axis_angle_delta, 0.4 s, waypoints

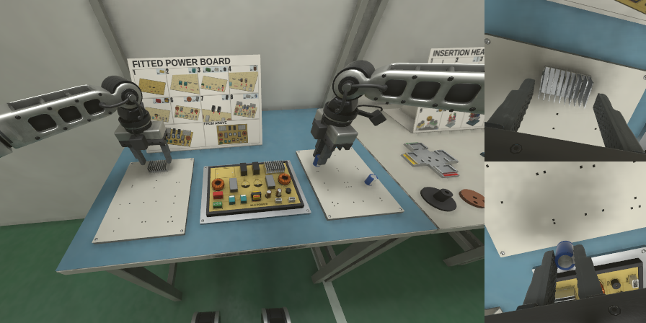R 463 -237 88, 0 -1 -100, -100 -6 0, 20. L 510 247 51, 0 0 -100, 6 -100 0, 68. Base. Head -2 46. Camera 121 -3 429, 70 -3 -72, -4 -100 0

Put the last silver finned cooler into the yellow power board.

right position: -2.8 14.0 0.7; rotation: 0.98 0.18 0.01 0.3; gripper: 0.0
left position: 0.0 0.0 0.0
base: 0.0 0.0 0.0
